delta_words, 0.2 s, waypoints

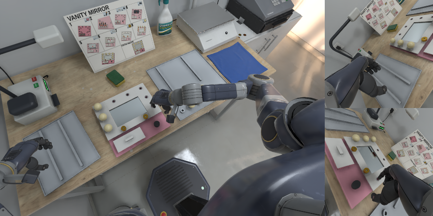R 11 641 308, 1 100 1, -88 0 48, 30, tips 15 15 124, 15 78 126, 7 44 74, -10 40 66, -22 40 59. L -394 569 80, 1 100 0, 17 0 -99, 52, tips 15 -14 124, 20 -79 125, 4 -81 126, -13 -81 122, -28 -82 109. Base. Camera 1611, 3 90 44, 100 -3 0

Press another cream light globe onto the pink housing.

R right 57 away 20 open 1t500500500i500500500m500500500r500500500l501500500 L right 0 tipaway 0 close 1t500500500i500500500m500500500r500500500l500500500 B500500500
